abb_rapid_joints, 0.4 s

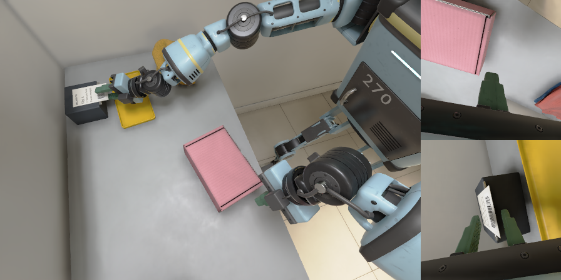R joints 100 24 -115 32 13 -30 13, 818 -448 81, 85 -41 -33, -35 3 -94, 34. L joints 135 25 -114 107 88 -64 92, 511 79 168, 27 -6 -96, -15 98 -10, 0. Torso joints 430. Base. Camera 671 80 646, -20 -37 -91, -92 39 5
T_ROB_R: MoveAbsJ [100.4,24.1,-115.3,31.8,12.6,-29.7,13.4], vmax, fine, tool0;
T_ROB_R: g_MoveTo 34.1;
T_ROB_L: MoveAbsJ [134.5,24.8,-114.1,107.1,88.0,-64.4,91.7], vmax, fine, tool0;
T_ROB_L: g_MoveTo 0.0;
Set_torso [430.0];
Set_base [0.0,0.0,0.0];

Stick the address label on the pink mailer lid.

T_ROB_R: MoveAbsJ [100.5,24.2,-115.2,32.0,12.5,-29.7,13.4], vmax, fine, tool0;
T_ROB_R: g_MoveTo 24.9;
Set_base [0.2,0.0,0.0];
